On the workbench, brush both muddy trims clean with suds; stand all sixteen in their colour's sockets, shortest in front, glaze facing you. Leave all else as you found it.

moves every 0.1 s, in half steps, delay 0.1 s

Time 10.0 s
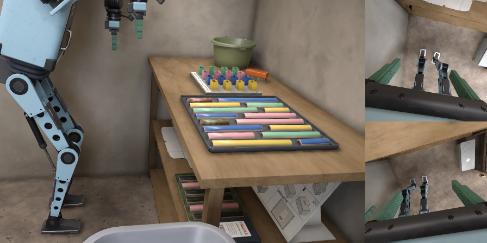C523 R460560607500600500517500401110e438479538 L421589685500600501518501402110e424478738

hold
R500496500 L500498500
Re499510496 L500496500e497502506
Re499520492 L500498500e496508510
R498502500e501526492 L500502500e498514512
R500498500e499518494 L502498500e496510511
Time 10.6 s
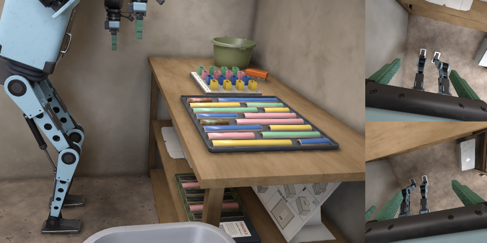C523 R460559607500600500517500401110e438483537 L421589685500600501518501402110e423479739

Re501512496 Le497508508
hold
hold
hold
hold
E493505
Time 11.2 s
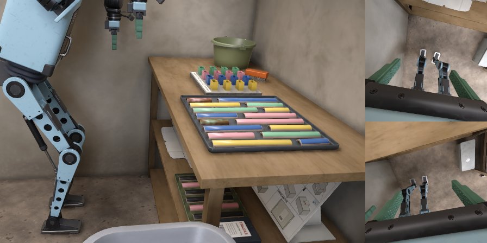C523 R460560607501600500517500401110e438484536 L421589685500600501518501402110e423480740

E472522
E446543
E429557
E433554
E455536
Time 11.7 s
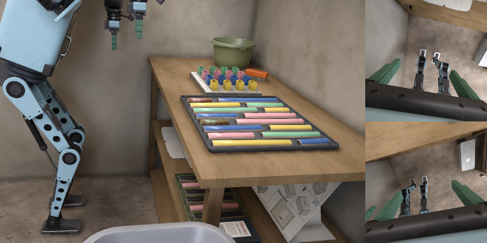C523 R460560607500600500517500401110e438484536 L421589685500600501518501402110e423480740

hold
hold
hold
hold
hold
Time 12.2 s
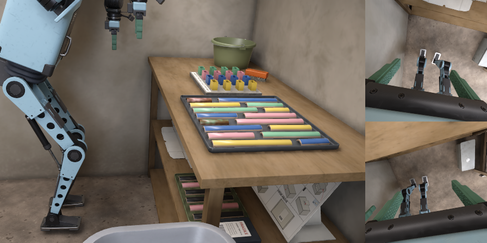C523 R460560607500600500517500401110e438484536 L421589685500600501518501402110e423480740

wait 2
B500497500
B500492500
B500486500
B501481500
B501476500
B501472500
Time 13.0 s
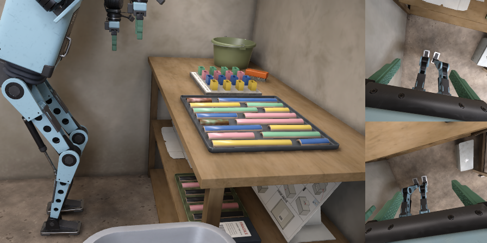C523 R461560600501600500517500401110e440484528 L422589678500600501518501402110e425480732

B501469500
L500500498 B501467500
B500465500
B500465500
R500500500 B501465500
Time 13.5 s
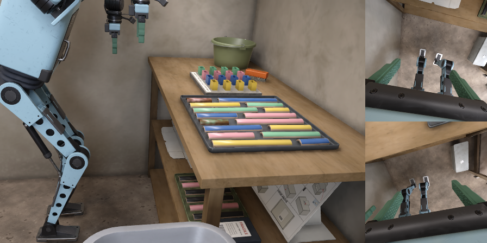C523 R465560583500600500517500401110e443484510 L426589661500600501518501402110e428480714

B501466500
B501467500
B501470500
B501473500
B501477500
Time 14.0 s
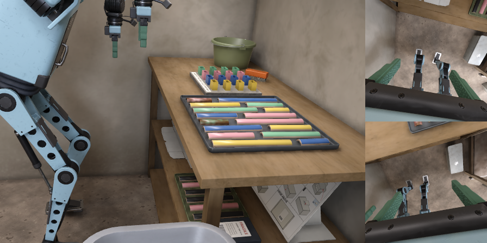C523 R469560565500600500517500401110e447484493 L430589643500600501518501402110e432480697

B500482500
B500488500
B500493500
hold
hold
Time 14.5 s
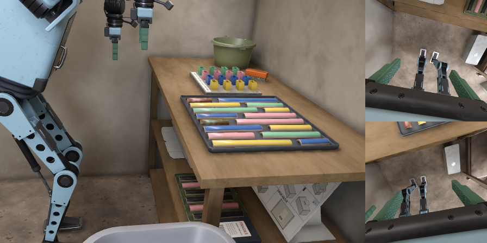C523 R470560557500600500517500401110e448484487 L431589635500600501518501402110e433480691

L497532505e520544511
L493568507e539594526
Re500500500 L492598512e543622525
L491614518e530644535
L488622524e506668556
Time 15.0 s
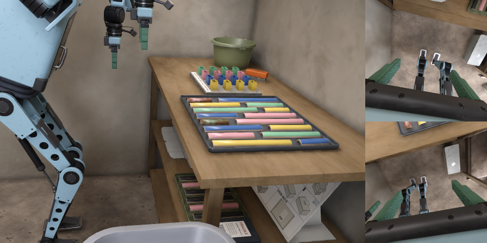C523 R470560558500600500517500401110e448484487 L430606638499600501518501402110e441506697

L485622529e475672567
L483620533e450662565
L482620536e431648561
L482620538e416634553
L479618540e419608536
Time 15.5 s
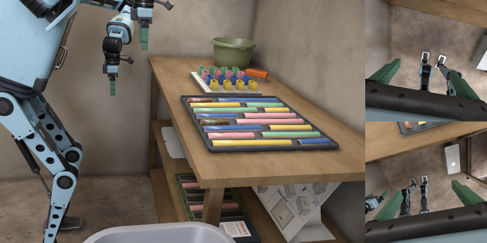C523 R470560558500600500517500401110e448484487 L425639646499600501518501402110e427549714

L477616543e438576519
L477616543e441566510
L473616543e444562506
L469614546e457554495
L467612544e450556492
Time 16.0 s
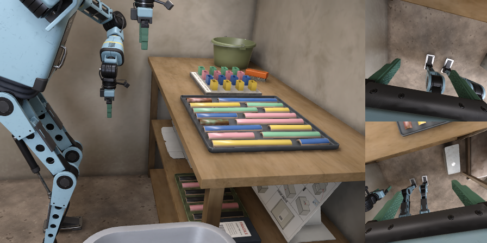C523 R470560558500600500517500401110e448484487 L418672658499600501517501402110e412567716

L465610543e447556489
L459610546500498498500e456554481
L457606544
L449604543
L446604542e445558461
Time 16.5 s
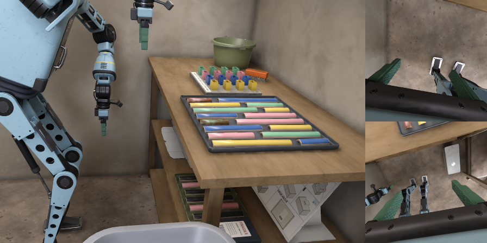C523 R470560558500600500517500401110e448484487 L406702670500600500518500402110e400583709

L438600541e439560454
L433592538e444556445
L444572528e452546447
L455548520e458532457
L475524510e474516476
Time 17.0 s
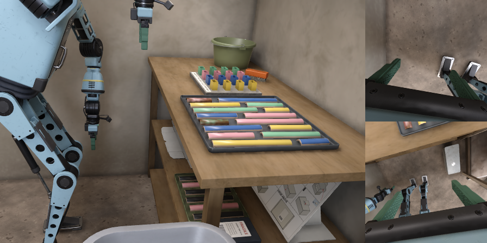C523 R470560558500600500517500401110e448484487 L390726679500600500518500402110e385597695

Le491506493
hold
hold
hold
L500500502
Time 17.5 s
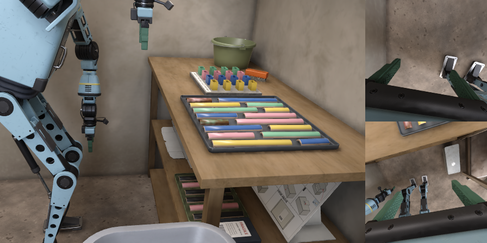C523 R470560558500600500517500401110e448484487 L388728680500600500518500402110e384597695

hold
R501500496
R505498491500500498500
R509498484e491496495
R512498478497502496500e484488491
R514496473497502494500e482490487
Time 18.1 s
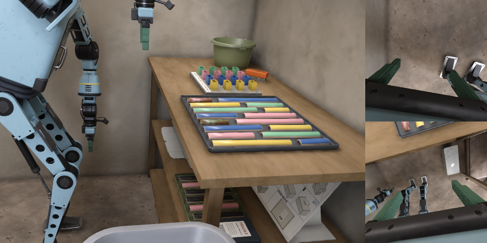C523 R472559554502600499517499401110e446483486 L388728680500600500518500402110e384597695

R515496467497502494500e479492483
R518494460497502494500e474492480
R520494454497502492500e467490475
R520494450497502492500e465492476
R517492446497504492500e463494472
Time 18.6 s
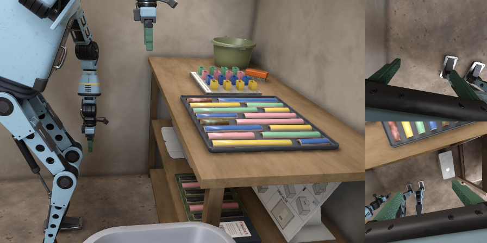C523 R477558543508600497515496401110e438481480 L388728680500600500518500402110e384597695

R516494440499504492500e458496471
R516496438499502492500e456498469
R513498437499502492500e456504469
R511498435499502492500e454508469
R507500436499500494500e452510470
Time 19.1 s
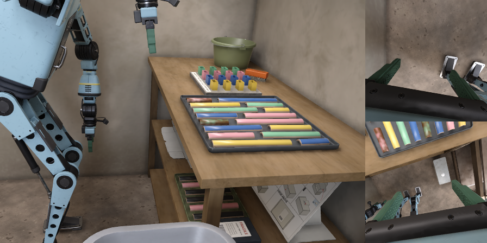C523 R481557526515599496512494401110e426482471 L388728680500600500518500402110e384597694

R504504438499498494500e454516469
R502508443501498496500e456520469
R499512445503498495500e456526471
R498518452503496495500e458530471
R495522458503492495500e463536472
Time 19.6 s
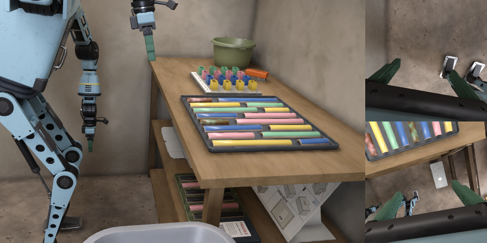C523 R481560511520598499515496401110e413489462 L388728680500600500518500402110e384597695

R494526466506492497500e467538475
R496530474506490497500e474542478
R497532482506488497500e478544479
R496534490506486497500e483546483
R498536498506484497500e489548486
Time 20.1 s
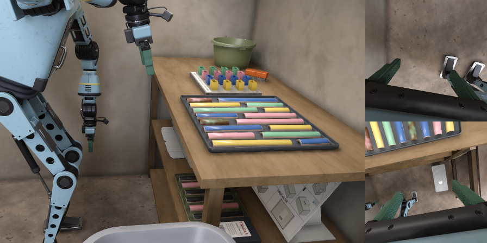C523 R480569505522597507526501403110e406501456 L388728680500600500518500402110e384597695

R499536506506482497500e494548487
R500534512506480497500e498546490
R501534518506478497500e501544492
R502532522504478497500e507540495
R502528526503478495500e512538498
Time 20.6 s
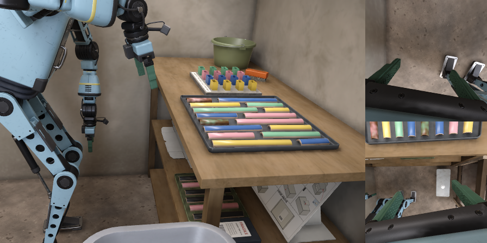C523 R480578509523596517545505411110e406514453 L388728680500600500518500402110e384597695

R503528528503478495500e514536500
R505524530501478496500e516532499
R505522530501480496500
R503518530501480496500
R503516528499480496500
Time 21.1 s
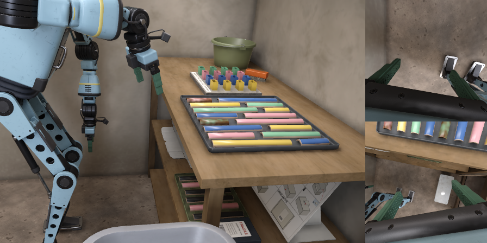C523 R481584518523595523563504422110e411521454 L388728680500600500518500402110e384597695

R504514526499482496500
R504512522500484498500
R501510518500486498500
R501508516499488496500
R500506514499490496500
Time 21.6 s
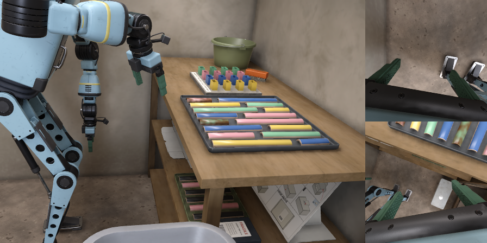C523 R481587524522594526574501432110e415525455 L388728680500600500518500402110e384597695

R502506512500492498500
R501504508500494500500
R501502504
hold
hold
hold
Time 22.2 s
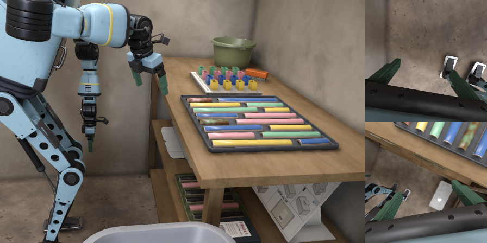C523 R482588526522594527577501436110e416527455 L388728680500600500518500402110e384597695

B503500506
B508500516
B514501527
B519503538
B524504548
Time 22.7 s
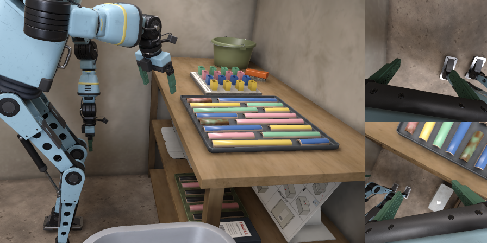C523 R492588536520594528581501442110e432527461 L387728683500600500525500403110e382597697

B528505556
B531505563
B534506569
B536506574
B537507576
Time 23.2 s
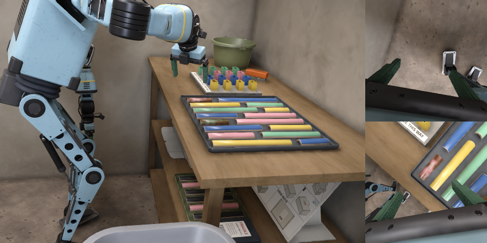C523 R519588576512594532593501464110e480527488 L381728692500600500549500413110e372597704

B538507577
B537507576
B536507574
B534506570
B531505564
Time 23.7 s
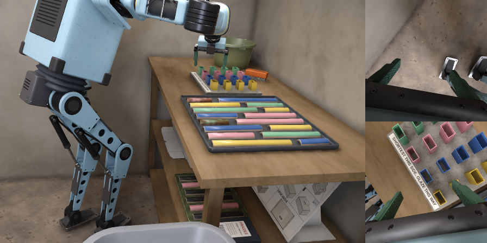C523 R537588628502594534600501492110e524527533 L371728700500600500572500430110e360597710

B528505557
B524504548
B519503539
B514502529
B509501518
